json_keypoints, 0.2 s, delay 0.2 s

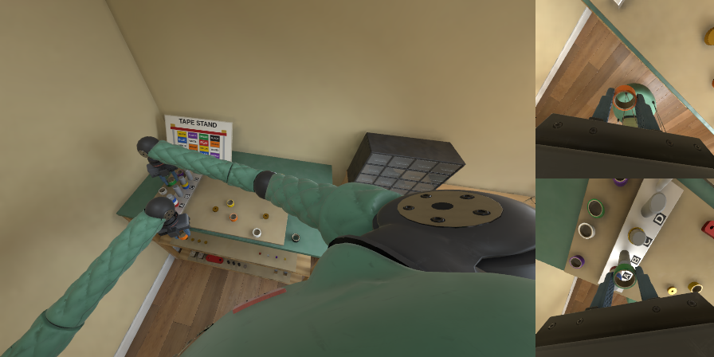R 850 96 978, 0 0 -100, 0 -100 0, 37. L 582 125 912, 0 0 -100, -21 -98 0, 37. Base. Camera 133 -34 1658, 56 -32 -76, -50 -87 1
{"right": {"points": [849.8, 96.2, 1097.9, 850.0, 124.2, 977.7, 850.0, 67.1, 978.0]}, "left": {"points": [582.9, 125.4, 1032.3, 576.4, 97.7, 912.4, 588.3, 153.2, 912.3]}, "base": [0.0, 0.0, 0.000]}

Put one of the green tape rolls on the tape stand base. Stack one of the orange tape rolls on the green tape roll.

{"right": {"points": [850.4, 95.8, 1087.3, 850.5, 120.0, 967.3, 850.5, 70.9, 967.4]}, "left": {"points": [582.7, 124.9, 1032.4, 577.0, 101.1, 912.5, 587.3, 148.8, 912.4]}}
